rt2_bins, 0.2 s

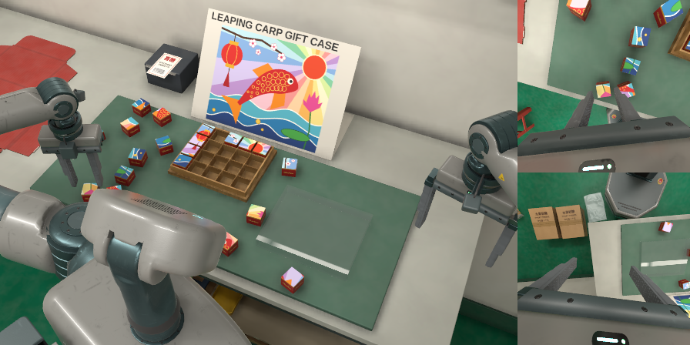R 579 -160 1051, -1 0 -100, -12 99 0, 128. L 237 594 875, 0 0 -100, 72 -69 0, 50. Base. Camera -91 -339 1921, 46 47 -75, 71 -70 -1

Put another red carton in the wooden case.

0 128 128 128 128 128 128 0 128 129 122 128 128 128 155 128 128 128
